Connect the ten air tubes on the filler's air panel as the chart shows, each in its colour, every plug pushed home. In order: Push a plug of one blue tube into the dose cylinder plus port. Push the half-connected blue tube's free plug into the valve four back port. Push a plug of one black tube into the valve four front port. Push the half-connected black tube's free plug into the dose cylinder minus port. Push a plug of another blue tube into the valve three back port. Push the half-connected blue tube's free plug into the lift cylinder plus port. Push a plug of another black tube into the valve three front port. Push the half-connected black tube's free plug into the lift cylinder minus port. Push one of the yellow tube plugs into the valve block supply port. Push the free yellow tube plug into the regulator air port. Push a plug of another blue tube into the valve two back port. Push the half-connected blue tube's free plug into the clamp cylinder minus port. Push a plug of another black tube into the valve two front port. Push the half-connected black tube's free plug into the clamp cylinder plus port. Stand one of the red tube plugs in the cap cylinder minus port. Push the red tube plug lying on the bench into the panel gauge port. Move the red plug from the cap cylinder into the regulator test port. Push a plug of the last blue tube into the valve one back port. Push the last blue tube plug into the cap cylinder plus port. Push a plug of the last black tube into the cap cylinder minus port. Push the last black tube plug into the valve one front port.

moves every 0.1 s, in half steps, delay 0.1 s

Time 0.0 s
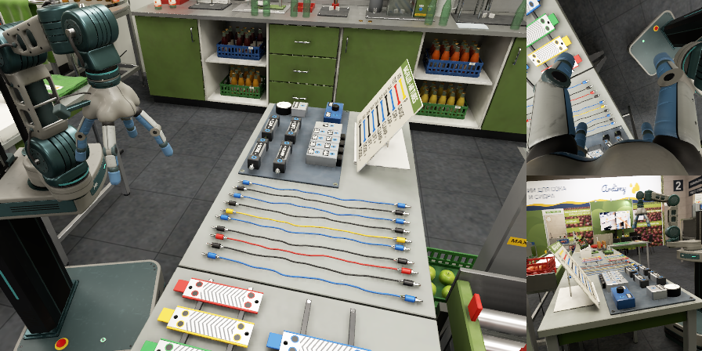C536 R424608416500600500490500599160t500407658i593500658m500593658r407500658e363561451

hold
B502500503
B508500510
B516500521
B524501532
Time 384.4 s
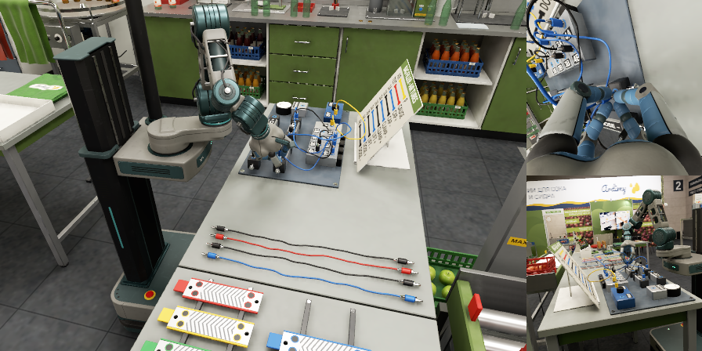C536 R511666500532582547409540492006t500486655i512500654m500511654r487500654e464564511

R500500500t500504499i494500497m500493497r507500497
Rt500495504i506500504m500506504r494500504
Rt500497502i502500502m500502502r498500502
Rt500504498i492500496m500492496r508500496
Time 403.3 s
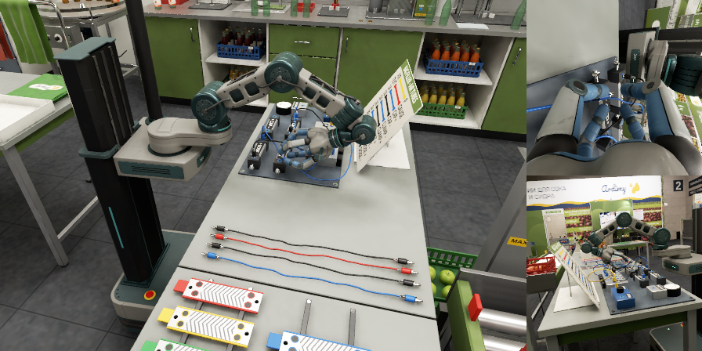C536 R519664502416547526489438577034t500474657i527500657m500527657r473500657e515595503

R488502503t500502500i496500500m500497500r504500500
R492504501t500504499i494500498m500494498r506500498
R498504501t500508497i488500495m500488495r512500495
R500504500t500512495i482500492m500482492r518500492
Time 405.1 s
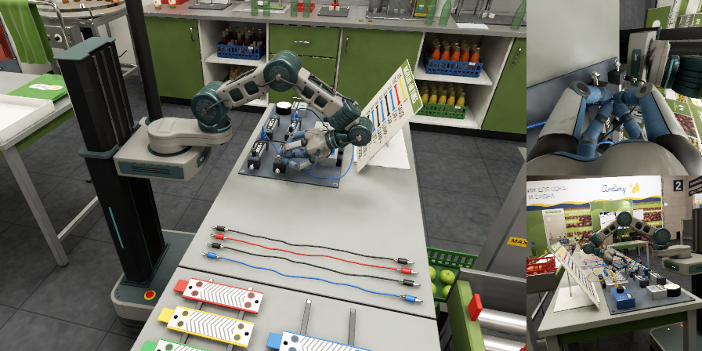C536 R517665503416547526489438578009t500482655i510500651m500510651r485500654e514595503

R500500500
hold
hold
hold
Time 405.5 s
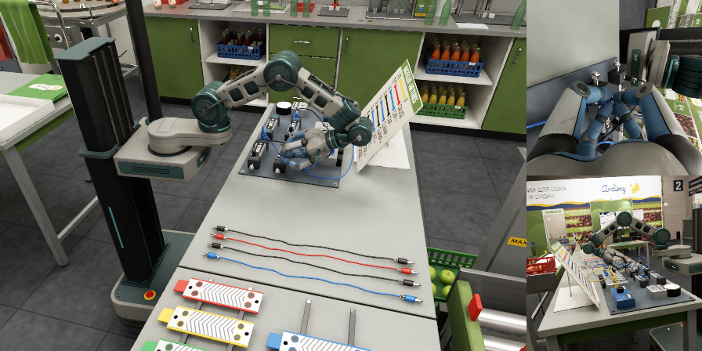C536 R517665503416547526489438577009t500482655i510500651m500510651r484500654e514595503

Rm500492496
Rt500507497i497500499m500497499r509500496
Rt500500501i506500504m500506504r500500501
R500506500t500496502i511500505m500512505r494500503
R500510500t500501502i505500505m500505505r493500503
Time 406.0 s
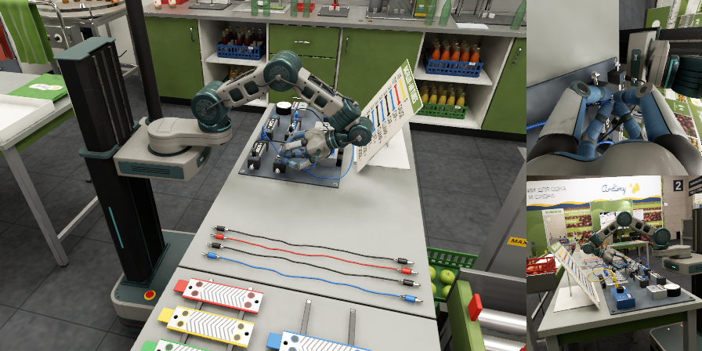C536 R517665503416547526489438577015t500481656i515500654m500514654r483500655e514595503

Rt500503501
Rt500499500
Rt500504498i496500498m500496498r503500500
Rt500510495i488500493m500488493r512500495
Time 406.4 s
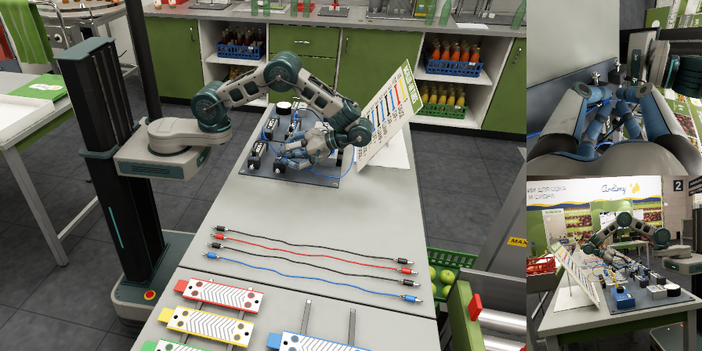C536 R517666503416547526489438577017t500480657i516500657m500516657r482500655e515595503

Rt500515493i481500489m500481489r519500491
Rt500515493
Rm500488493
Ri488500493
hold
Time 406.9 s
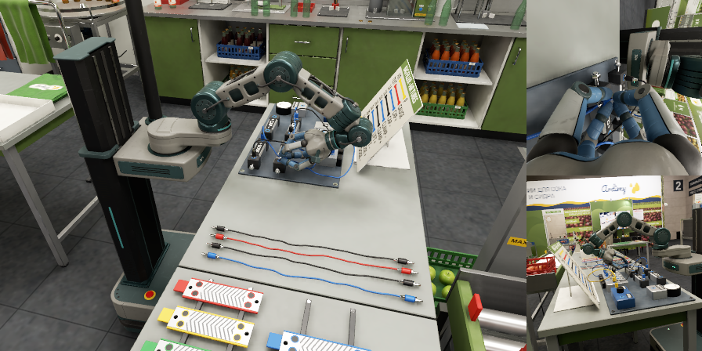C536 R517666503416547526489438577008t500482657i510500653m500509653r484500655e515595503

hold
R500502500
R502500499t500513494i489500494m500489494r516500492
R504500498
R507500497
R512500497t500512494i490500494m500490494r515500492
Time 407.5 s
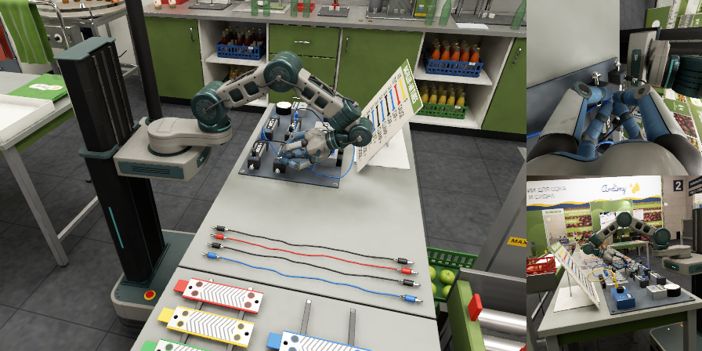C536 R518666503416547526489438577007t500483657i510500654m500509654r484500656e515596503

R510500498
R505502498
hold
hold
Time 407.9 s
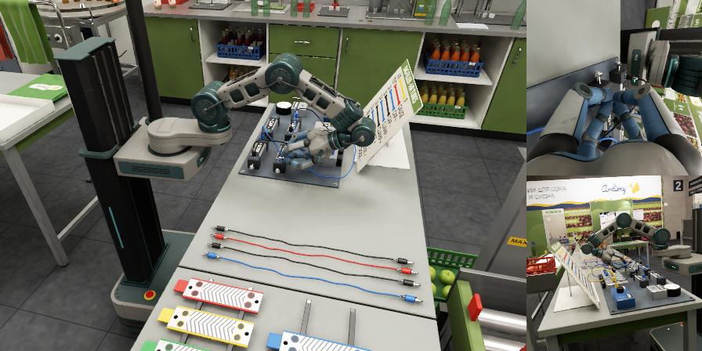C536 R519665502416547526489438577006t500485656i510500654m500509654r484500656e515597503

R500502500
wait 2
R502500499
Rt500509496i491500495m500491495r514500493
R502498499t500506497i495500497m500495497r510500495
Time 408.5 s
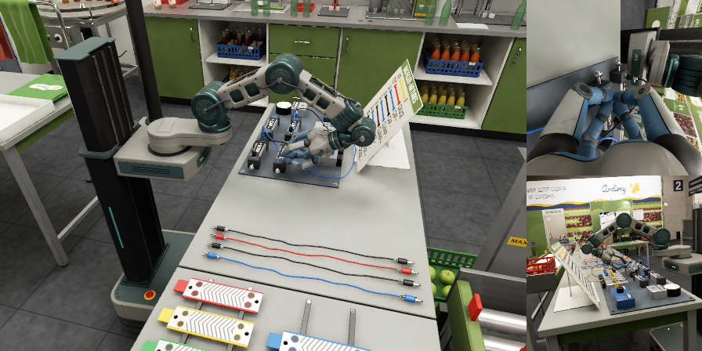C536 R519665502416547526489438577006t500485656i510500654m500509654r484500656e515597503

Rt500497500i506500501m500506501r500500499
R502496499t500492501i513500503m500513503r493500501
R504496498t500491502i513500504m500514504r491500502
R506496499t500490502i512500503m500512503r488500503
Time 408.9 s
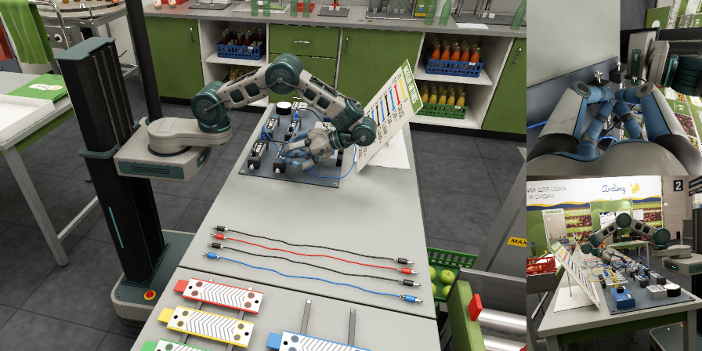C536 R520665502416547526489438577022t500478657i519500656m500519656r480500656e515597503

Rt500495500r493500501
R502500499t500498500r497500500
hold
hold
